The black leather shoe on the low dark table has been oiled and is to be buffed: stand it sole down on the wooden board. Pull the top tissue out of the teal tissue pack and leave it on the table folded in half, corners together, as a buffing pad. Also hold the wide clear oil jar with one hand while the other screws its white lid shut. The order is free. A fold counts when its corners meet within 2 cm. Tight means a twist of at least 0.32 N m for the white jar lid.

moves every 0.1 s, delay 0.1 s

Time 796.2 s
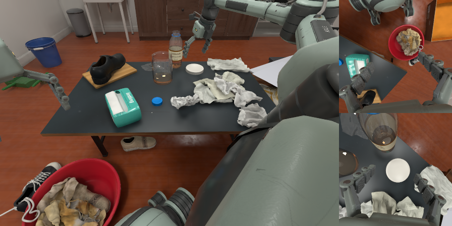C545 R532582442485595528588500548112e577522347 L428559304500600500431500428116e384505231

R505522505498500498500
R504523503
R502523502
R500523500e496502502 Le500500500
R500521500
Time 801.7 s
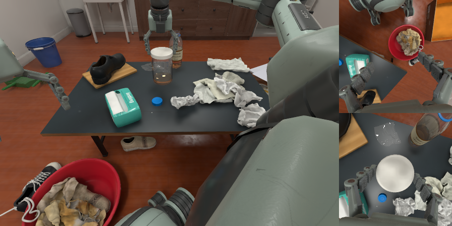C545 R491569417499596528600499505099e563515353 L428559304500600500431500428116e384505231

R500504500500500500517
R500503500
hold
hold
hold
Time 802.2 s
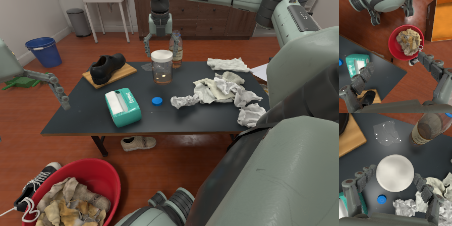C545 R491571417499596528600500505107e563516353 L428559304500600500431500428116e384505231

hold
hold
hold
R500485499
R500473498501500500500e500491499
R499479495506501500500e506493497
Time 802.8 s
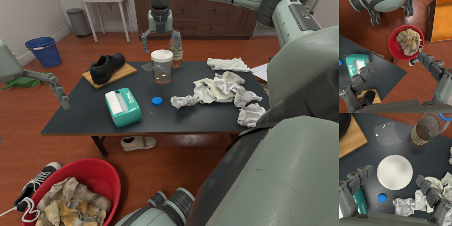C545 R491567417499596528600500505116e563515353 L428559304500600500431500428116e384505231

R499494491512502500500e514500495
R499505490515503499500
R499509489517503499500
R499512489517502500500
R499514488517502500500
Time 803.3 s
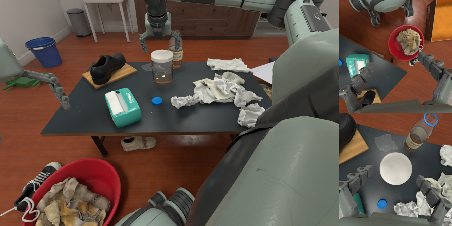C545 R490566411501585552600498501116e569515351 L428560304500600500431500428116e384505231

R499514488517503499500
R498513488517503499500
R498514487517502500500
R499514487517502500500
R499513488517503500500
